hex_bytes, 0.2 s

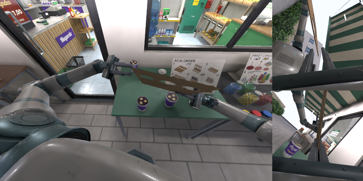R 271 459 369, -95 -28 15, 29 -57 77, 2. L -30 265 343, 78 -31 -54, 30 -57 76, 28. Base. Head 21 50. Camera 670, 0 77 64, 100 0 0

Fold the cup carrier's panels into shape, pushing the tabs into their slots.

800800800800800800FF47FD7FB9A8800800800C7B800800800800800
